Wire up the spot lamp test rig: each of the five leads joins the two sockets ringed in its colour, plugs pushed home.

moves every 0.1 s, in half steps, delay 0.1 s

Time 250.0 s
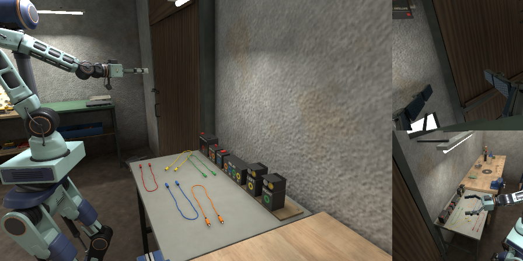C519 R426524566571507570429502571138e309484474

hold
E507499
E524495
E549490
E577484
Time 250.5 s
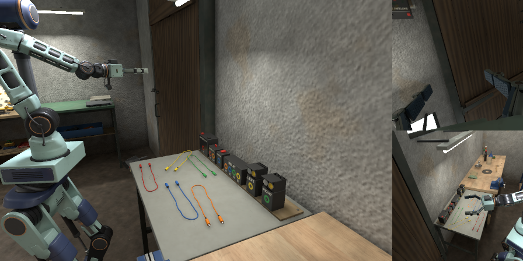C519 R426524566571507570429502571138e309484474

E605478
E630474
E648470
E661467
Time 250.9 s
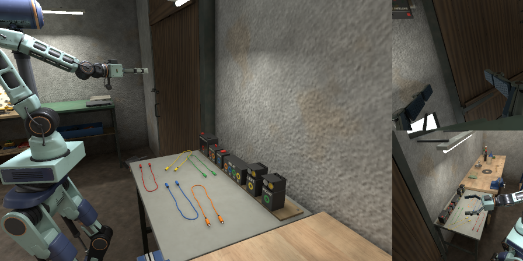C519 R426524566571507570429502571138e309484474

E667466
E667466
E661467
E648470
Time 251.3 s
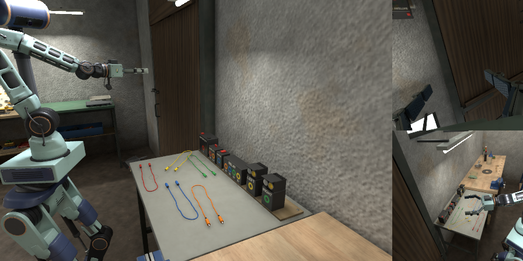C519 R426524566571507570429502571138e309484474

E628474
E605479
E576484
E545491
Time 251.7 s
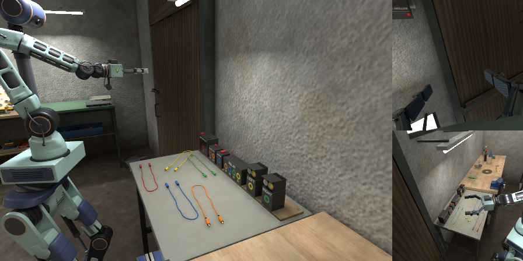C519 R426524566571507570429502571138e309484474

hold
hold
hold
hold
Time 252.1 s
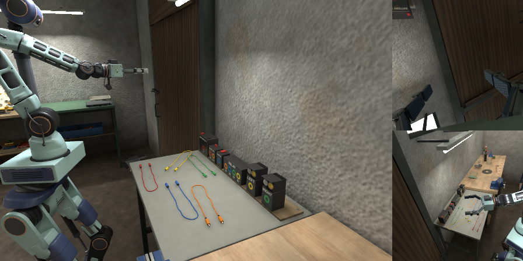C519 R426524566571507570429502571138e309484474

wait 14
R503504497499502502500
R509506495497504503500
R513510490494504504500
R517514486493506506500
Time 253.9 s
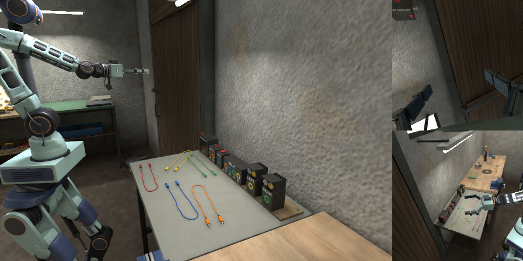C519 R427525565572510569431502572138e309483474

R521518483491508509500
R525522478491510511500
R529524474488512512500
R533528466485514513500
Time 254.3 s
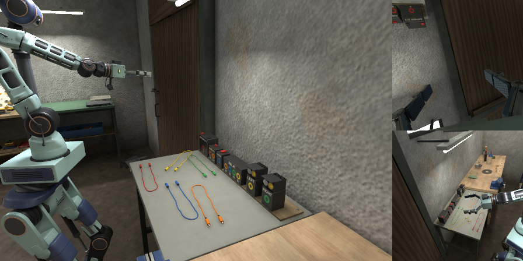C519 R433530561576520562436503577138e310483474

R533530460485516515500
R534530454485518515500
R533534445484520517500
R533536436480520520500
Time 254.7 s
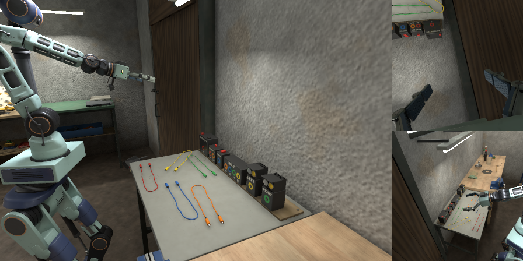C519 R440537551580536549446505584138e312482476

R533536427479524522500
R535538411484532526500
R548552388500548535500
R559562382521560536500e552486525
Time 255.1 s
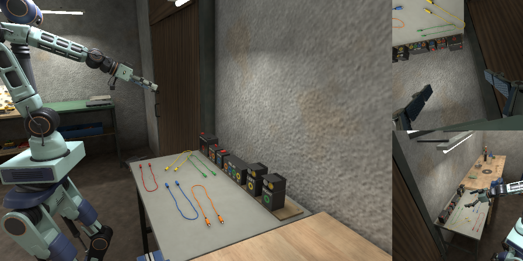C519 R448546531579556525467504594138e318480478

R561564387534564531500
R555564387541568527500
R546568382544572524500
R540572376545576522500
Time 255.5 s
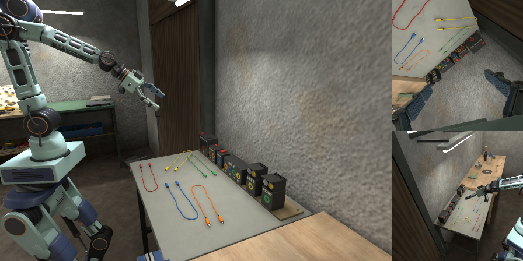C519 R461561506572569505520473594138e332478483

R530572378542576519500
R520566406537568514500
R508546477525540507500
R500526539516514503500
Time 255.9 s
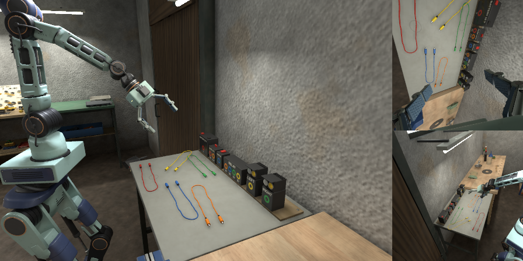C519 R466574488563577494561455565138e345477484

R494514567513502499500
R492514571513500499500
R491514570513500501500
R490514572514500502500
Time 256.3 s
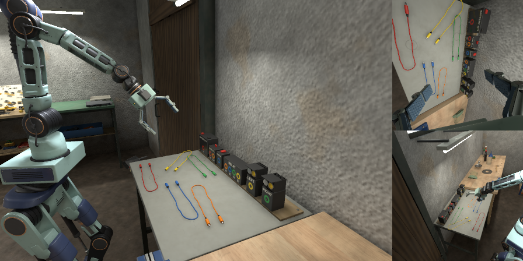C519 R464578503563578500563449559138e347477484

R488514571514500502500
R484514570516498503500
R482512569516498503500
R481508568516500503500
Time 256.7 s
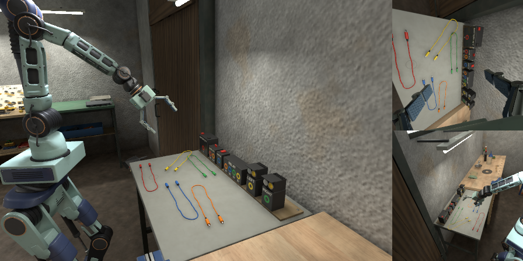C519 R461580518561578509564444553138e349478485

R480506570518500504500
R480504565518500504500e506502492
R486506546523504503500e514500478
R500506524532512506500e526502457
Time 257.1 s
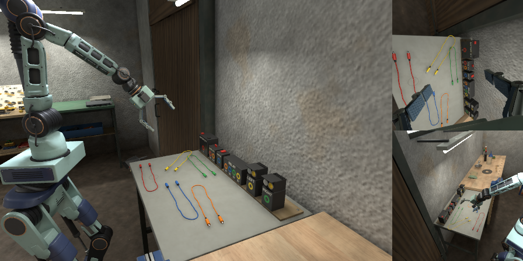C519 R457581528560578516565440547138e349478486

R512500508545522507500e533506431
R525490474554536511500e533508407
R533482431558554517500e527512385
R535476391557568523500e517516374
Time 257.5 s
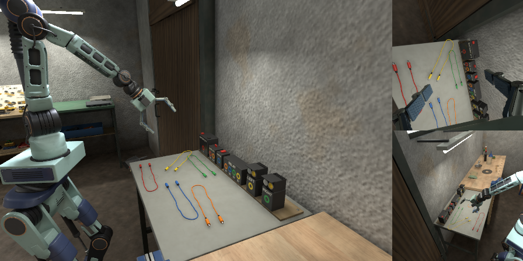C519 R459584526558579523575438524138e355478477

R531474367553574528500e503520376
R518480372543564526500e491520397
R504490397532550521500e484518423
R496492411527544518500e479518438
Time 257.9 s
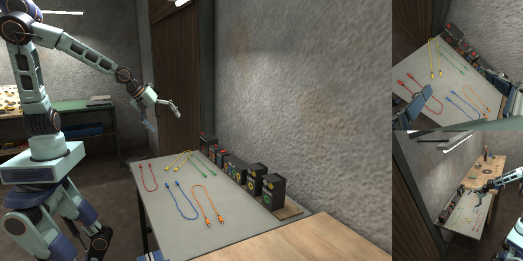C519 R464579500553581523583455467138e354482454

R493486412525544518500e474518445
R491484417524540515500e472518450
R490484425523538512500e469516456
R485484430521534512500e468516459
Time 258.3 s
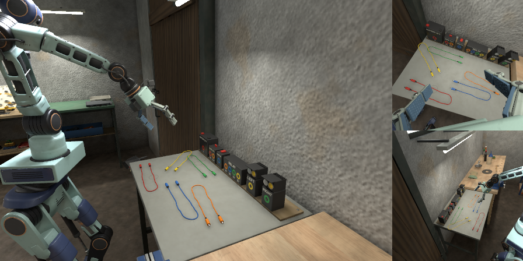C519 R462576482551583523571474435138e347487443

R485484436519530511500e467516466
R484484443518528508500e467516470
R485486450516526507500e469514475
R485486454515522507500e472514479
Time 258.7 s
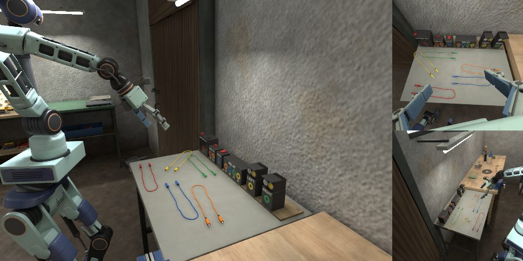C519 R458572469551583524557489418138e340490436

R487488461513518506500e475512482
R488488468511516505500e478510486
R489490475509512504500
R491494481505508502500
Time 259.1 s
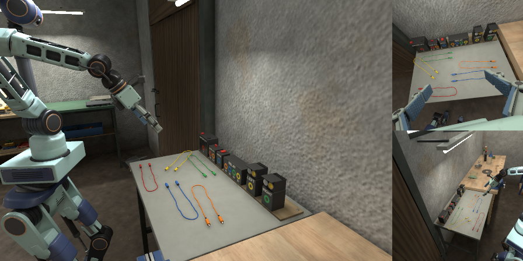C519 R455570462550583525546498411138e335493432

R495496487504506502500
hold
hold
hold
R506504501500500500460
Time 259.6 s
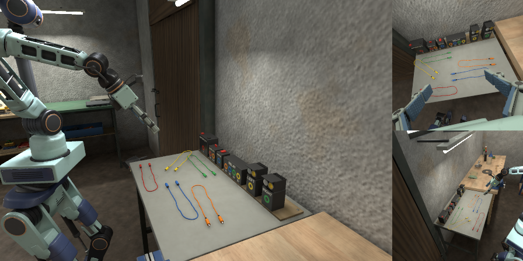C519 R455569460550583525544500410138e334493432

R513506499500500500460
R515500500500500500460
R508494501501502498460
R496494500501502498460
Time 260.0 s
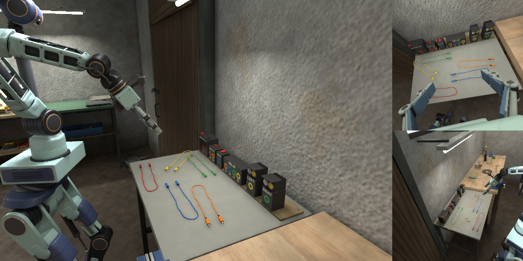C519 R457569460550583525544500410112e336493432

R485496500498502499460
R485502500500500500460
R492506499500500500460
R498506499500500500467
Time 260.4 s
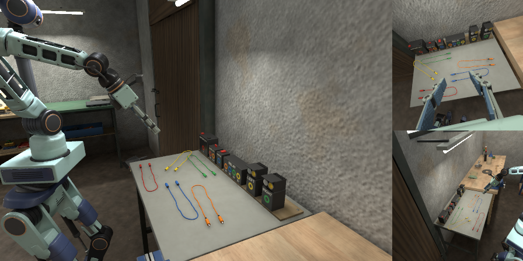C519 R455569460551582524543500410054e334493432

hold
hold
hold
hold
hold
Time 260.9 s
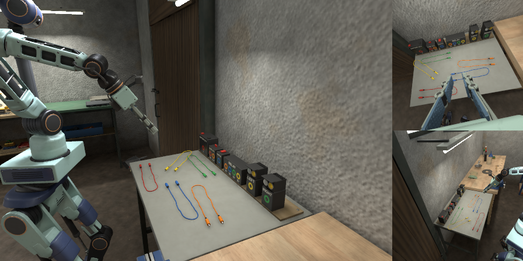C519 R455570460551582524543500410028e334493432

hold
B501498502
B503494510
B506487520
B510480529
B513474537
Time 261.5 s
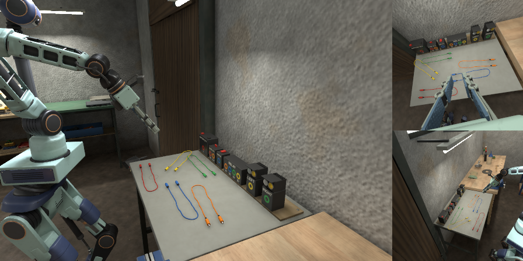C519 R457570462550582526547500412028e339493428

B516470544
B517468547
B517468549
B516468548
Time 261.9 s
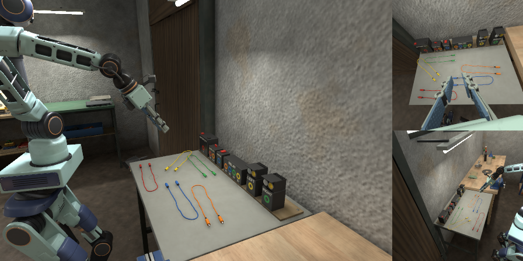C519 R467570465546582533558500418028e354493416

B515471544
B513475538
B511480531
B507486521
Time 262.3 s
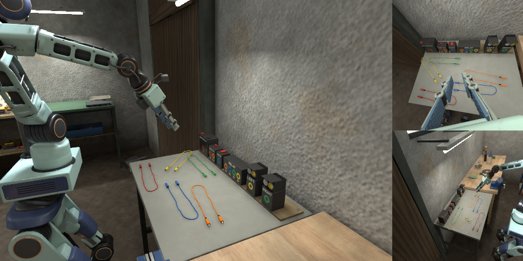C519 R474570470542582538568500427028e368493408

R500500500 B504493511
hold
hold
hold
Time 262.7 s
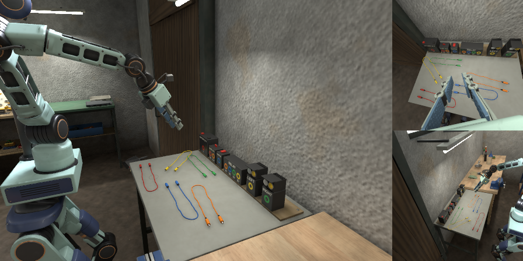C519 R476570472540582540570500429028e371493406

hold
hold
hold
R500504500
R500512500e500512500
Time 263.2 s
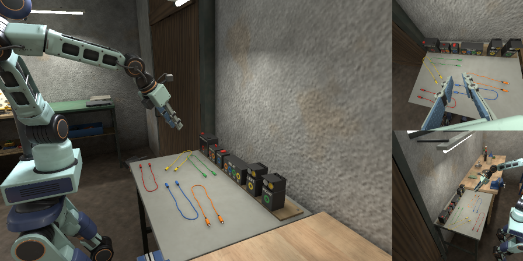C519 R476570472541582540570500429028e371493406

R500524500e500526500
R500534500e500536500
R500542500e500540500
R500552500e503542500
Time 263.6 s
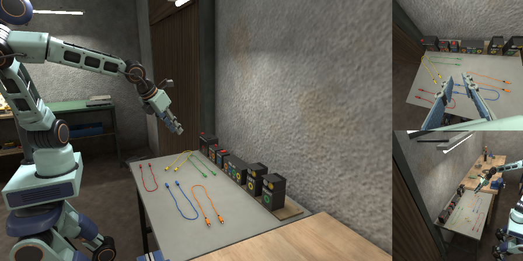C519 R476578472541582540570500429028e371500406

R500548500e503542500
R500542500e500540500
R500538500e500540500
R500540500e500540500
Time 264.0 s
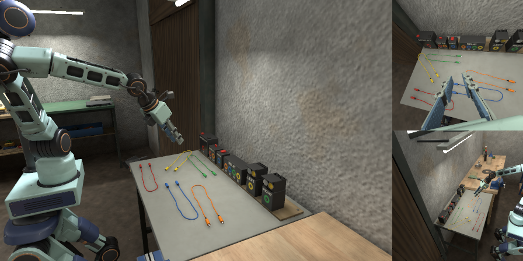C519 R476587472541582540570500429028e371509406

R500540500e500540500
R500540500e500540500
R500540500e500540500
R500538500e499540501
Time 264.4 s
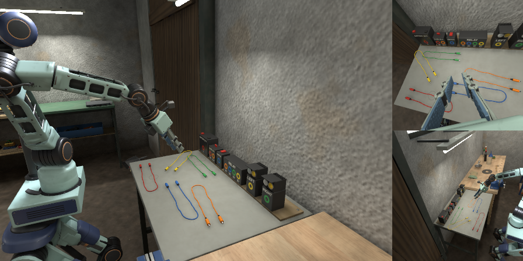C519 R476596472541582540570500429028e371518406

R500540500e500540500
R500540500e500540500
R500542500e500542500
R500540500e500542500
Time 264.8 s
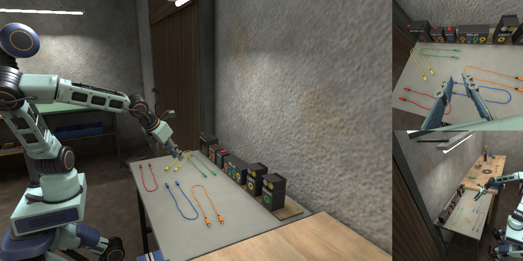C519 R476605472541582540570500429028e371526406

R500540500e500542500
R500538500e499540501
R500532500e497540500
R500522500e497534500
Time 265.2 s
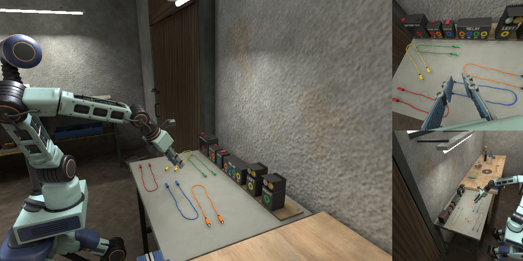C519 R476613472541582540570500429028e371535406

hold
hold
hold
hold
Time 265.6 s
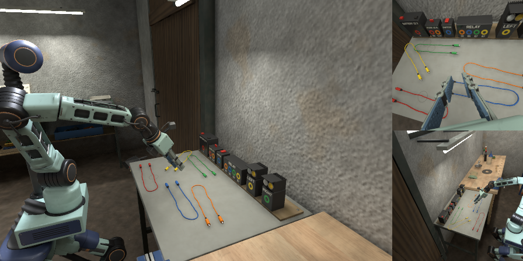C519 R476615472541582540570500429028e371538406

hold
E499499
E486496
E459488
E424478
E395469
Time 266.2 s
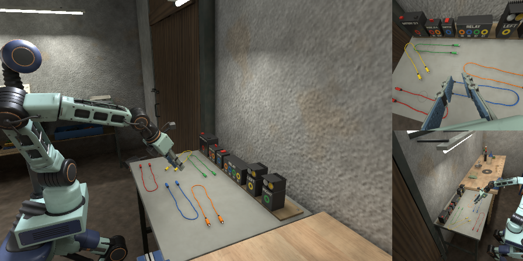C519 R476615472541582540570500429028e371538406

E381464
E384465
E405471
E439482
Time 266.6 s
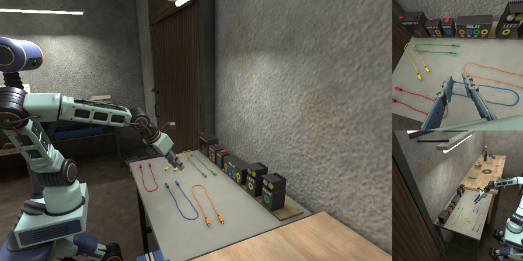C519 R476615472541582540570500429028e371538406

hold
hold
hold
hold
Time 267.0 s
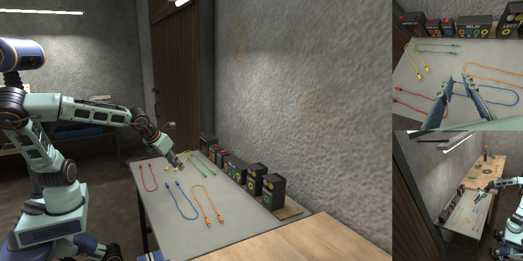C519 R476615472541582540570500429028e371538406

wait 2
R510506514500502500500
R522512532500508500500
R538516552500532500500
R543514558502554498500e513438642
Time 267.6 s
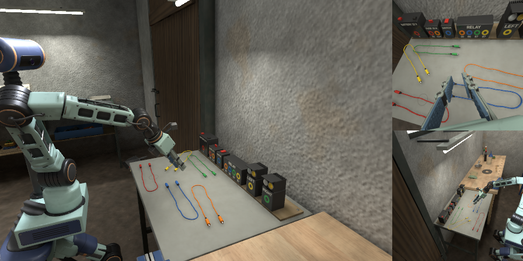C519 R480617476543582537566500425028e375532416

R534510548500550496500e503454628
R520506528500536496500e499472590
R514504516502528498500e497482572
R514504518502526498500e499486572
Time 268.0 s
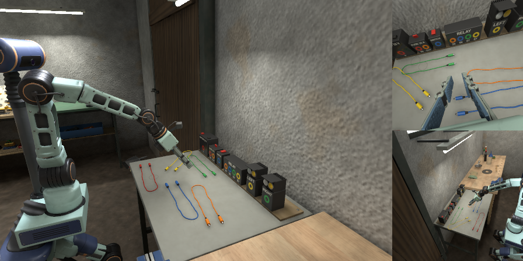C519 R486619485554581522538500407028e375525439

R514504518500526498500e501490566
R512504518500526498500
R512502518500526500500
R514502520500528500500
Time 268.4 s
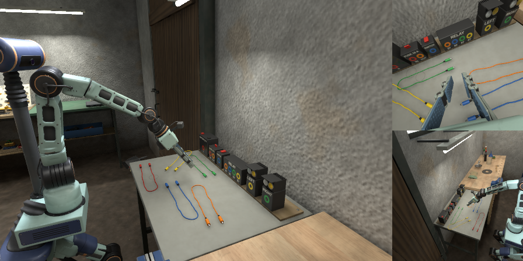C519 R489620489558581511519500402028e377524450

R514504518500530498500
R514506520500532498500
R514504520500532498500
R520508526500544498500
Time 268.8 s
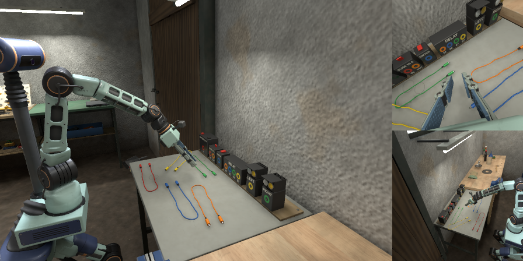C519 R492620493559580498496500400028e385526452

R524510534500560496500
R528514540498570496500
R528516542498578496500
R524518538498574496500e611580579
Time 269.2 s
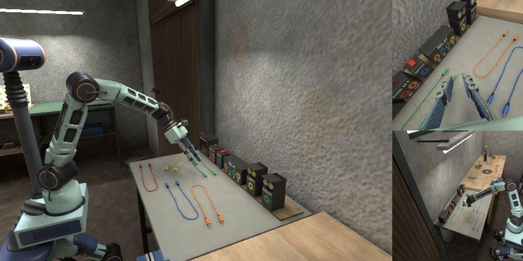C519 R498622501554579470452500412028e409536463

R520520534498570496500
R516522524498560496500
R510522518498544498500
R504518510498530498500
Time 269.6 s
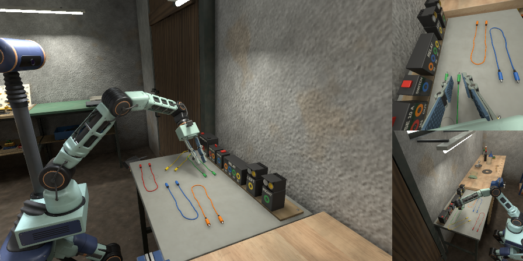C519 R502627507535577447416500445028e425553479

R502516506498516498500
R502512504500506500500
R502506500
hold
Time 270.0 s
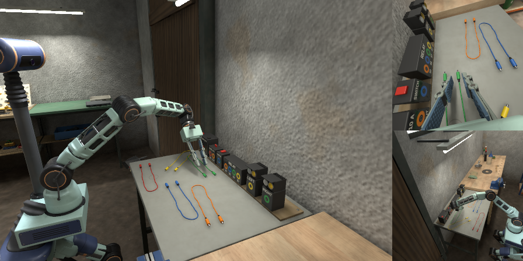C519 R502630508528577443411500455028e427557483

R500502500
hold
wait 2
R502508494500502500500
R506518488500506500500
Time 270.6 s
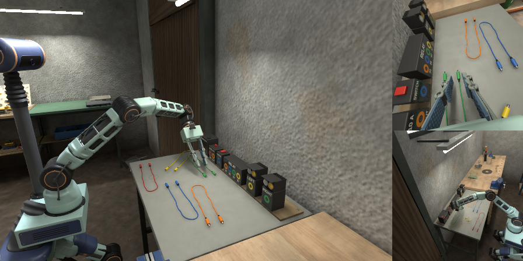C519 R503630508529577443411500455028e427557482

R510534484500510500500
R510544484500514498500
R506540486
R504526492
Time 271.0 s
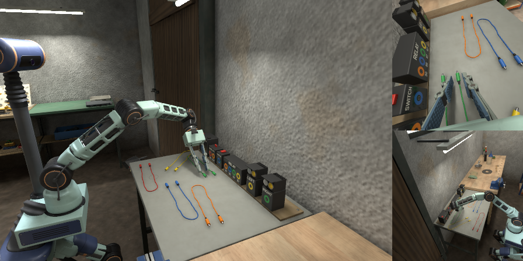C519 R505638505524577441407500462028e431562483

R502512496500500500500
R500508500
hold
hold
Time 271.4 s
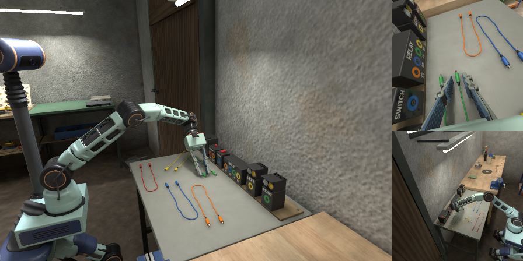C519 R505639504524576440407501463028e431562483

R502508500500500500472
hold
R502508500
hold
hold
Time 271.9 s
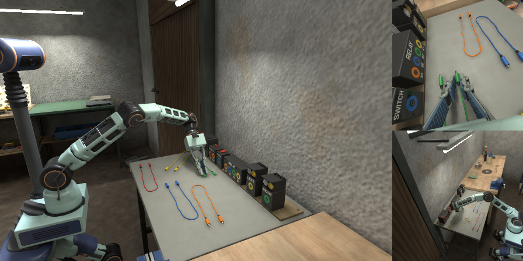C519 R505640504524576440407500463011e431562484

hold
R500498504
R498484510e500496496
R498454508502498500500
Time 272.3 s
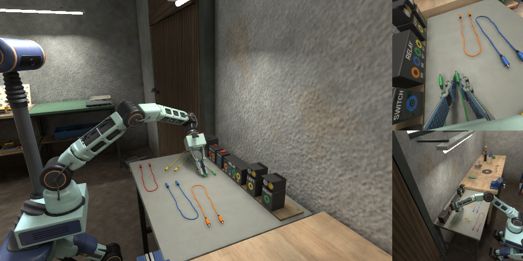C519 R505639505524576440407500463010e431562483

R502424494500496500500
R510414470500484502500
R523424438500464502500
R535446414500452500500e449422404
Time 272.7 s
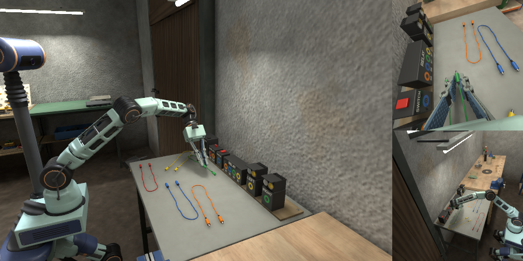C519 R506624501529577443411500454012e425551475

R541460402500448500500e443430397
R543474402500446500500e439440403
R543480398500444500500e435450409
R543488398500444500500e441462417
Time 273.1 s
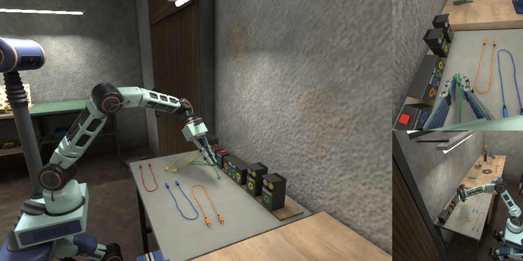C519 R515616480550577459437500423011e412538454

R545494402502446500500e453476422
R547500402500446500500e467492420
R549502398500444500500
R553506398500444500500
